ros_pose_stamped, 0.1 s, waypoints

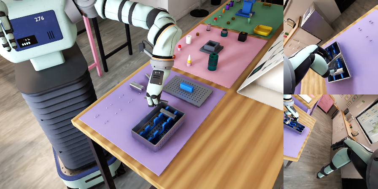R 403 -38 321, 0 0 -100, 100 0 0, 81, tips 13 -10 103, 18 89 104, 3 89 105. L 576 277 86, -12 16 -98, -67 72 20, 0, tips 15 -30 90, 16 -46 91, 5 -37 55. Base. Camera 1023 58 571, -69 27 -67, 43 90 -8
right_pose: {position: {x: 0.4032, y: -0.0379, z: 0.3213}, orientation: {x: -0.707, y: -0.707, z: 0.001, w: 0.000}}
right_gripper: {position: 0.0806}
right_thumb: {thumb_x: 0.0126, thumb_y: -0.0102, thumb_z: 0.1033}
right_index: {index_x: 0.0178, index_y: 0.0890, index_z: 0.1043}
right_middle: {middle_x: 0.0034, middle_y: 0.0895, middle_z: 0.1053}
left_pose: {position: {x: 0.5762, y: 0.2773, z: 0.0856}, orientation: {x: 0.365, y: -0.926, z: -0.095, w: 0.026}}
left_gripper: {position: 0.0000}
left_thumb: {thumb_x: 0.0150, thumb_y: -0.0301, thumb_z: 0.0900}
left_index: {index_x: 0.0160, index_y: -0.0458, index_z: 0.0912}
left_middle: {middle_x: 0.0053, middle_y: -0.0366, middle_z: 0.0548}
base: {forward: 0.0000, left: 0.0000, turn_left: 0.000}

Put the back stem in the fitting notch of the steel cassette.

right_pose: {position: {x: 0.4033, y: -0.0374, z: 0.3213}, orientation: {x: -0.707, y: -0.707, z: 0.001, w: 0.001}}
left_pose: {position: {x: 0.5930, y: 0.2791, z: 0.0807}, orientation: {x: 0.252, y: -0.961, z: -0.113, w: 0.025}}
left_gripper: {position: 0.0004}
left_thumb: {thumb_x: 0.0154, thumb_y: -0.0328, thumb_z: 0.0881}
left_index: {index_x: 0.0164, index_y: -0.0428, index_z: 0.0892}
left_middle: {middle_x: 0.0053, middle_y: -0.0366, middle_z: 0.0547}
base: {forward: 0.0000, left: 0.0001, turn_left: -0.001}
